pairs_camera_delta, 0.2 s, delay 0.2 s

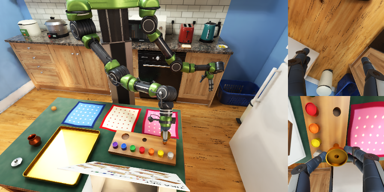R 108 205 742, 4 76 64, 8 -64 76, 44, tips 0 -31 145, 12 28 146, -12 32 146. L 583 -101 1330, 0 77 63, -32 -60 73, 126, tips 0 75 145, 12 -74 147, -12 -74 147. Base. Camera 1534, 0 -78 -63

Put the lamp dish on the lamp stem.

R: position x=+1 y=+4 z=+3 grip=-15 thumb thumb_x=+0 thumb_y=+14 thumb_z=-3 index index_x=+0 index_y=-10 index_z=-2 middle middle_x=+0 middle_y=-13 middle_z=-2 | base forward=+0 left=+0 turn_left=+0.0
